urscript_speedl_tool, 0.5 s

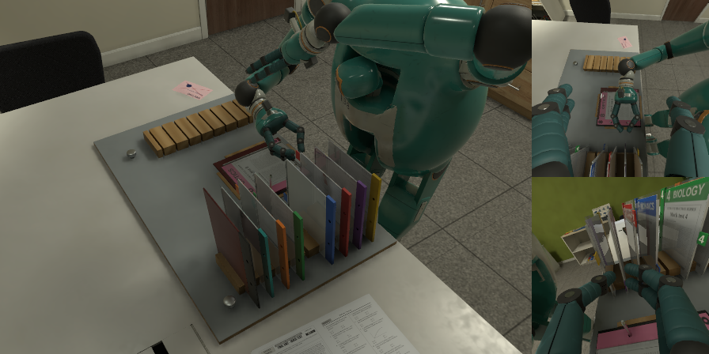R 71 798 983, 53 21 -82, -84 24 -49, 12, tips 0 -15 146, 12 14 146, -12 14 147. L 31 561 996, -39 70 60, 84 0 54, 126, tips 0 75 145, 12 -74 147, -12 -74 147. Base. Camera 947, 0 67 74, 100 0 0

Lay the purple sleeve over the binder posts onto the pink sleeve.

speedl(in_tool([0.007, -0.007, 0.068, 0.04, 0.08, -0.29]), a=5) # right
rq_move(231) # right
set_thumb([0.000, 0.000, 0.000]) # right
set_index([0.000, 0.000, 0.000]) # right
set_middle([0.000, 0.000, 0.000]) # right
speedl(in_tool([0.000, 0.000, 0.000, 0.00, 0.00, 0.00]), a=5) # left
rq_move(0) # left
set_thumb([0.000, 0.000, 0.000]) # left
set_index([0.000, 0.000, 0.000]) # left
set_middle([0.000, 0.000, 0.000]) # left
set_base([0.000, 0.000, 0.000])
